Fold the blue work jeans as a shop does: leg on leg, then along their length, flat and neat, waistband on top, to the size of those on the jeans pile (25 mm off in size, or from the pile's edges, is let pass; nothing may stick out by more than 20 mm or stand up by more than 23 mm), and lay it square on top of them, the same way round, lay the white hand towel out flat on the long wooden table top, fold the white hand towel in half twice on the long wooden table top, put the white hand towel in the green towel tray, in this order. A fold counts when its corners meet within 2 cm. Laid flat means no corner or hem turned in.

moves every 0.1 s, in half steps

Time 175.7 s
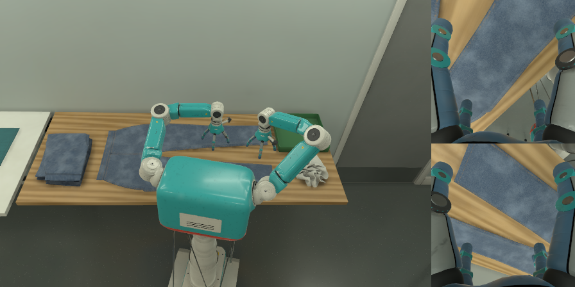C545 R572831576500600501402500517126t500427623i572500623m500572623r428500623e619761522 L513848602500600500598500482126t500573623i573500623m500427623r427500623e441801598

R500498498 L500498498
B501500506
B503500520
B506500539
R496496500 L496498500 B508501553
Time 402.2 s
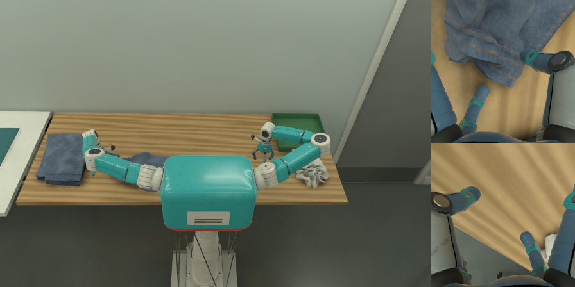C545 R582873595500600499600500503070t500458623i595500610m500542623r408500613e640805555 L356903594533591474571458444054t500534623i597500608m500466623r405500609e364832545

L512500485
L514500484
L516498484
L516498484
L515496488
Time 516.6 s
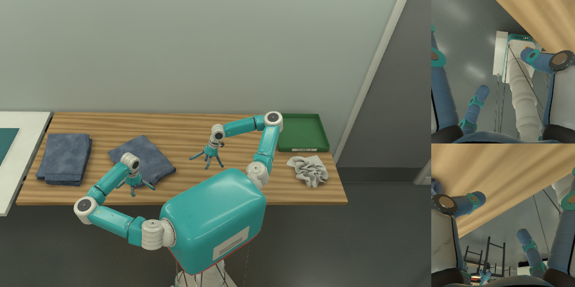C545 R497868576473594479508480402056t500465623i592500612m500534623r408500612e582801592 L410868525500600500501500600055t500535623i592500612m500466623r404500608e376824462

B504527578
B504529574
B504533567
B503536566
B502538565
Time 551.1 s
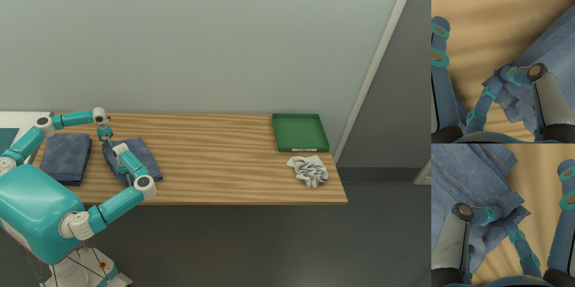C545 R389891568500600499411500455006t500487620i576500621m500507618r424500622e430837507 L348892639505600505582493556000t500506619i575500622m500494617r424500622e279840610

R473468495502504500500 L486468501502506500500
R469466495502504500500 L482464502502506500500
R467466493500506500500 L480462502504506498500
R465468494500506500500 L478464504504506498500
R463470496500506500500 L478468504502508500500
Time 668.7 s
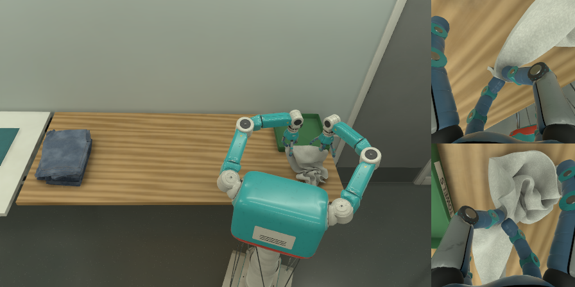C545 R669867609500600500434500425000t500493620i575500622m500507619r424500622e703817545 L620867613499600500600500503000t500507620i575500622m500494619r425500622e550818596

hold
hold
hold
hold
hold
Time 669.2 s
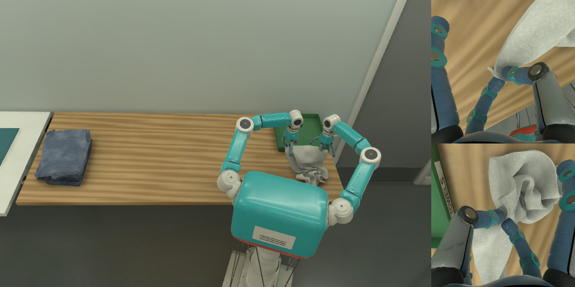C545 R669867609500600500434500425000t500493620i575500622m500507619r424500622e703817545 L620867613499600500600501503000t500507620i575500622m500494619r425500622e550818596

L500496498
R498494496 L498492498502502500500
R497490492502502500500 L496488496
R497486492 L494486497502502500500
R495486492502502500500 L493486495502502500500
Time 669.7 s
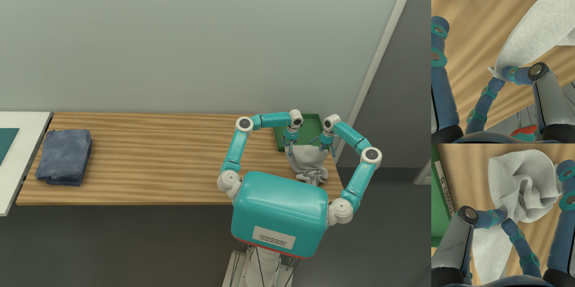C545 R669865608500600501433500426000t500493620i575500622m500507619r424500622e704816544 L620865613500600501600500502000t500507620i575500622m500494619r425500622e550817596

R495486492502502500500 L494488497504504500500
R495486492504502500500 L494488497
R495486492 L496486496502502500500
R497488494502502500500 L496486496502502500500
R497488494502502500500 L494488497502504500500
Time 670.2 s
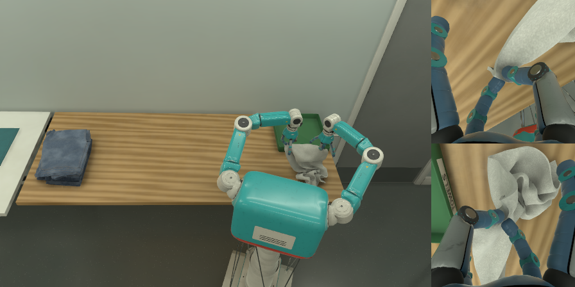C545 R668863607500600503432502427000t500493620i575500622m500507619r424500622e704814543 L618862613500600504600500499000t500507620i575500622m500494619r425500622e548816596

R495488492502502500500 L494488497502504500500
R495486492502502500500 L493488495
R495486492502502500500 L493488495502502498500
R497488492502502500500 L494486497502504498500
R495488492502502500500 L496486496502504500500
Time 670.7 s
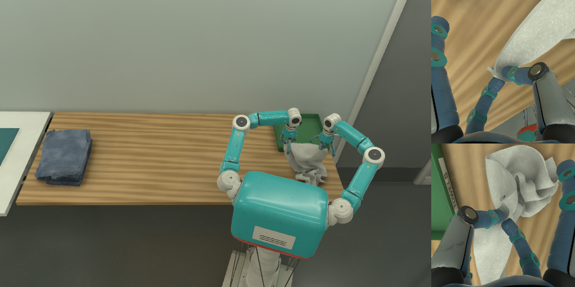C545 R667860606501600504431504428000t500493620i575500622m500506619r424500622e705812542 L617860612501600505600499497000t500507620i575500622m500494619r425500622e545814596

R495486494504502500500 L496488496502502500500
R497486494 L496488496504502500500
R497488492502502500500 L494486497
R497488492502502500500 L493486495502504500500
R495486492502502500500 L494486497502504500500
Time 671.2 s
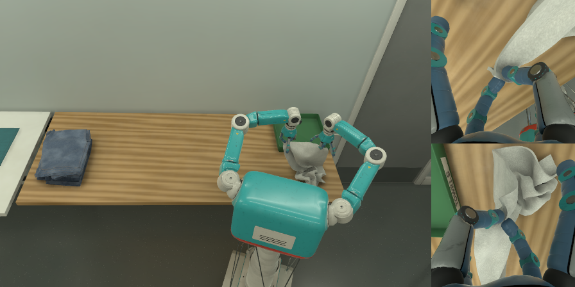C545 R666857604501600507429506429000t500493620i575500622m500506619r424500622e706811540 L615857612501600508600499494000t500507620i575500622m500494619r425500622e544813596

R495486492502502500500 L494488497502504500500
R495488492502502500500 L494488497
R495488494502502500500m500469470 L496488496502502500500
R495486494502502500500 L494488497502502500500
R497486492502502500500 L494488497502504500500
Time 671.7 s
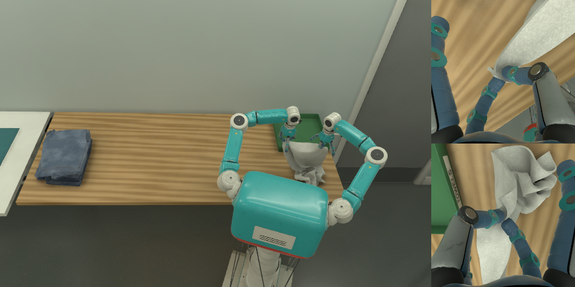C545 R665855603501600509428507431000t500493620i575500622m500506619r424500622e706809539 L614855611502600509600499491000t500507620i575500622m500494619r425500622e542811596

R497488492502502498500 L493486495502504500500
R497488492504502498500 L493486495504502500500
R495488492 L494486497504502500500
R495486492502502500500 L496488496502504500500
R495488492502502500500 L496488496502504500500
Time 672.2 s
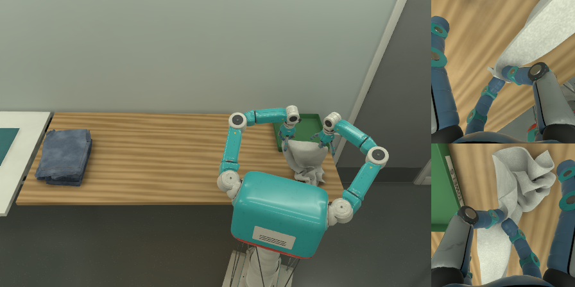C545 R664852602502599511427509432000t500493620i575500622m500506619r424500622e706808538 L613852611502599512599499489000t500507620i575500622m500494619r425500622e541810595

R497488494502502500500 L494486497
R497486494502502500500 L494486497502502500500
R495486492502502500500 L494488497502504500500
R495488492502502500500 L494488497
R497488492502502500500 L493486495502502500500
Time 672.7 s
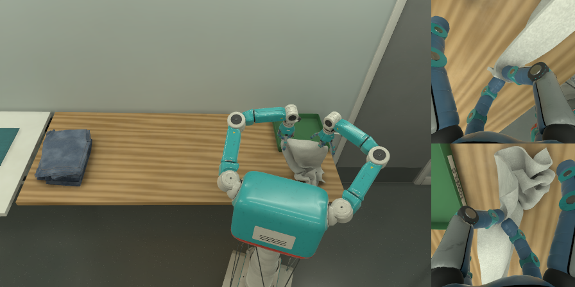C545 R663849600503599513426511434000t500493620i575500622m500506619r424500622e706806537 L611849611503599513599499486000t500507620i575500622m500494619r425500622e539808595

R497486492502502500500 L495488494504502500500
R495486492504502500500 L496488496504504500500
R495486492 L494486497
R497488494502502500500 L494486497502502500500
R497488492502502500500 L494488497502502500500
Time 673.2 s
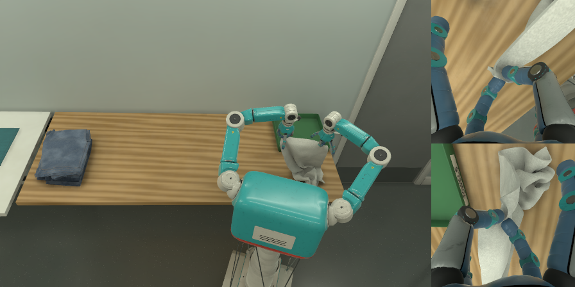C545 R663847599503599515425512435000t500493620i575500622m500506619r424500622e706804536 L610847610504599515599499484000t500507620i575500622m500494619r425500622e537807594

R495488492502502500500 L494488497502504500500
R495486492502502500500 L494486497502504500500t500476480
R495486492502502500500 L496486496
R497488492502502500500 L495488494502502500500
R497488494502502500500 L493488495502504500500
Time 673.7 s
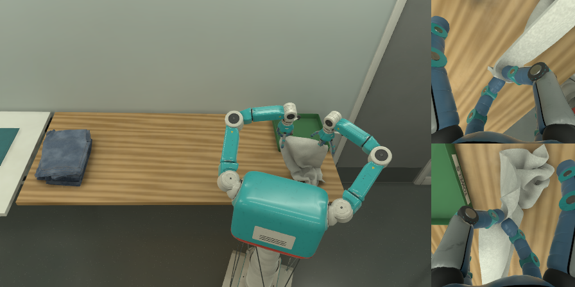C545 R662844598504599516424513436000t500493620i575500622m500506619r424500622e706803534 L609844610504599517598499481000t500507620i575500622m500494619r425500622e536805594

R495486494504502500500 L494488497502504500500
R495486492 L494486497502502500500
R497488492502502498500 L494486497504502500500
R497488492 L494488497
R495488492502502500500 L494488497502504500500
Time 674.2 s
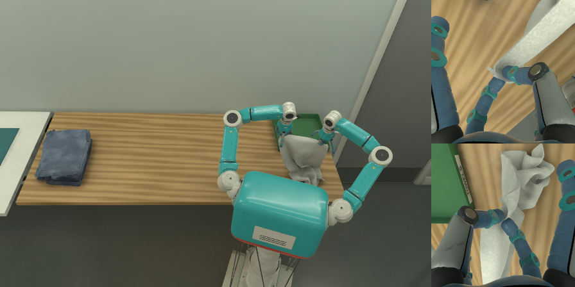C545 R661841596505598518423516438000t500493620i575500622m500506619r424500622e706801533 L607841609505598519598499479000t500507620i575500622m500494619r425500622e534804593

R495486492504502500500 L494486497502504500500
R497486492 L493486495
R497486492502502500500 L493488495502502500500
R497488494502502500500 L494488497502504500500
R497488494502502500500 L496488496504504500500
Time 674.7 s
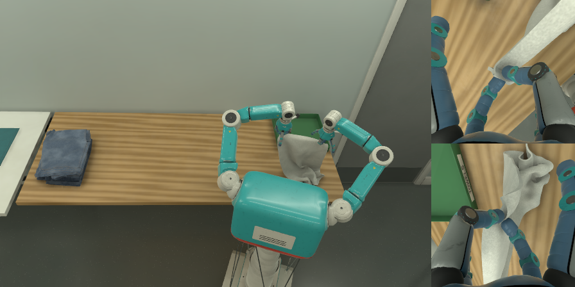C545 R660839595506598521422517440000t500493620i575500622m500506619r424500622e706800532 L606839609506598521597499476000t500508620i575500622m500494619r425500622e532803593

R495488492502502500500 L494486497
R495486492502502500500 L494486497502502500500
R495486492502502500500 L494488497502504500500
R497486492504502500500 L494488497
R497488492504502500500 L494486497502502500500
